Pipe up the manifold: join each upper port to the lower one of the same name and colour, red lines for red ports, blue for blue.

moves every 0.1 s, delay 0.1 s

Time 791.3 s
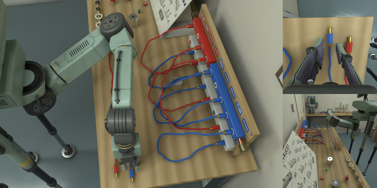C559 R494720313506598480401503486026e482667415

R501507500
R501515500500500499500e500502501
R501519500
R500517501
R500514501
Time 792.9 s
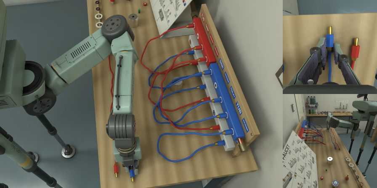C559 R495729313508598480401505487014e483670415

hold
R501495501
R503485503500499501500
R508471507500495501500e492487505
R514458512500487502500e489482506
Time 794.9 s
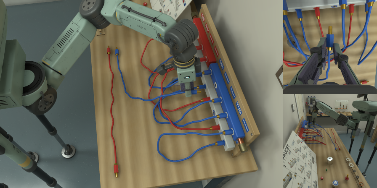C559 R545691370521597488507486401014e465661431

R523549485479497497500e504552515
R518548481485500497500e505547509
R513538483492500498500e505533503
R507525486496500499500e505518499
R503515491e504508498
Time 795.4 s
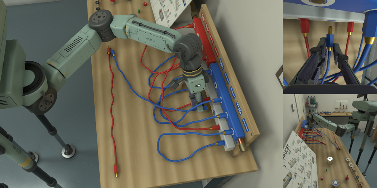C559 R557714365527588461515456411014e468684437

R502508496
R501504498
hold
hold
hold
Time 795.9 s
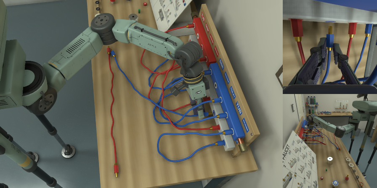C559 R558719362527587460514455412014e469687436

R502500500
R505500501500499500500
R507500501
R508500501
R509500501
R509501501500500499500
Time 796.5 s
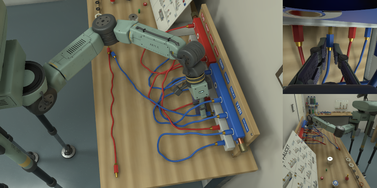C559 R561719363528587460515455412014e470687435

R511501502500499498500
R513501502500499497500
R513501502
R514501502
hold
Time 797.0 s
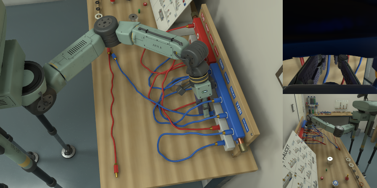C559 R564719363528587460515455412014e472687433

R508501501
R504500501500499498500
R500500500500499499500e496496503
R499500500
hold
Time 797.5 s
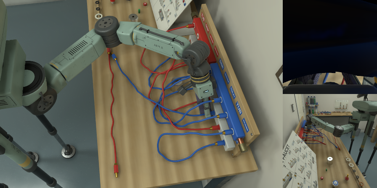C559 R564719363527587460515455412014e472687433

R499500500500500500500
hold
R499500500500500500512
hold
hold
hold
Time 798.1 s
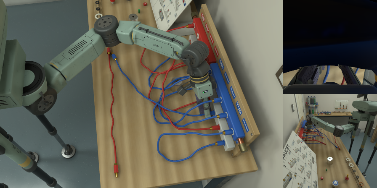C559 R564719363528587460515455412019e472687434

R499498501
R494490504
R488479508
R480465513504500501500
R473455517510499502500e486462503
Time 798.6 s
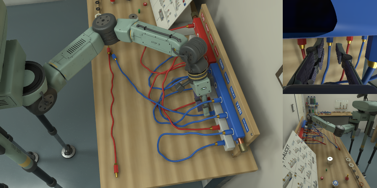C559 R562714365528587460515455412026e470685435

R470451517518497504500e488444493
R469453517525493506500e492440483
R464465522524485508500e492458487
R456477531519477508500
R452493538511472506500
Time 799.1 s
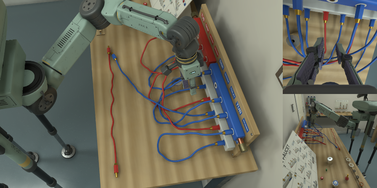C559 R544691375523597494530487405026e464660432

R451504540505470504500
R451511541502467504500e454493522
R454513539500467503500e453495520
R454513539499467502500e451498519
R454513538499467501500e451499516
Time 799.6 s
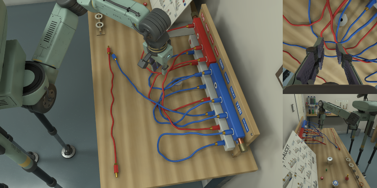C559 R518692396512598514577499436026e442654441

R455514538499467502500e454507515
R454514538499467502500e456518517
R454516539499467500500e449514512
R454519540499467499500e440505505
R456525538499469498500e439508501
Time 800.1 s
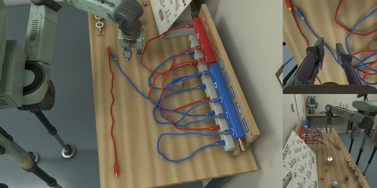C559 R493700416503599516600499492026e414659449

R460532536500472496500e443516499
R471533528501477495500e454518499
R482527519501484495500e469514498
R490520511501491496500
R495512505501497497500
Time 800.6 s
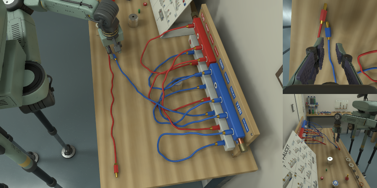C559 R475716433503599517592491539026e387666449

R498506502501499499500
hold
hold
hold
R502503501497500503500
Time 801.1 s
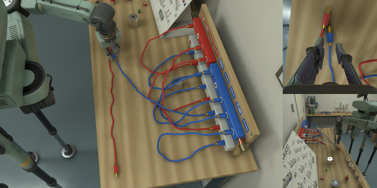C559 R473719434505598518590488541026e384668449

R503506502494499507500
R504509503492498510500
R505510503492498511500
R503513502493498509500
R501516501495499506500
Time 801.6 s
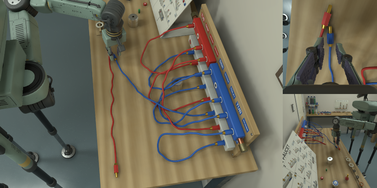C559 R475722435491599507590505544026e393669451

R500514500
R500510500
R499505500500500500500
hold
hold
